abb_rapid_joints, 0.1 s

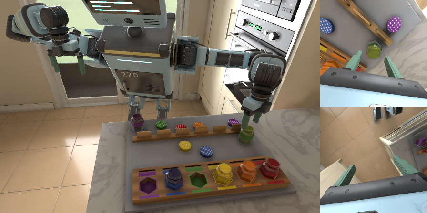R joints 156 53 -89 123 -55 102 -106, 360 -223 255, 0 0 -100, 0 100 0, 110. L joints 139 92 -96 108 93 -102 61, 383 532 110, 0 0 -100, -71 71 0, 66. Torso joints 368. Base. Camera 1033 298 608, -80 -16 -58, -19 98 0
T_ROB_R: MoveAbsJ [155.8,53.1,-89.3,122.6,-55.3,102.3,-106.4], vmax, fine, tool0;
T_ROB_R: g_MoveTo 110.0;
T_ROB_L: MoveAbsJ [138.9,92.5,-96.3,108.1,93.1,-102.4,60.9], vmax, fine, tool0;
T_ROB_L: g_MoveTo 65.6;
Set_torso [368.0];
Set_base [0.0,0.0,0.0];

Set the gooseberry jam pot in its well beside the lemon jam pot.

T_ROB_L: MoveAbsJ [138.5,92.6,-96.5,108.2,93.0,-101.8,60.8], vmax, fine, tool0;
Set_base [-0.2,0.1,0.0];
